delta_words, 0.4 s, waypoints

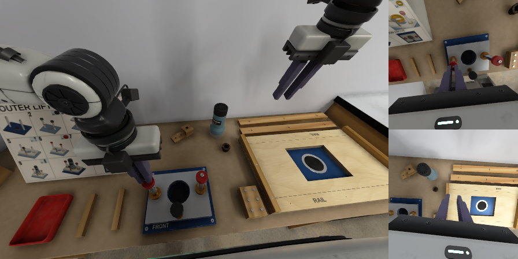R 268 213 345, 0 98 21, 100 0 1, 24. L -129 332 140, -1 100 0, 99 0 11, 9. Base. Head -6 47. Camera 513, 0 73 68, 100 0 0

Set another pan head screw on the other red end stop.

R right 0 L right 1 down 8 close 9 B500500500
